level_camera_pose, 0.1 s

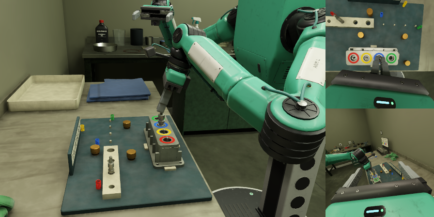R -40 62 1041, -16 13 -98, -99 -1 16, 110. L 5 294 761, -33 94 -1, -3 0 100, 6. Camera 424, 1 36 93, 100 -3 0
R490515510484513402401499516110 L501573440467594499497500600006

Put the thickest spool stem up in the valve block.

L501578440467594499497500600000
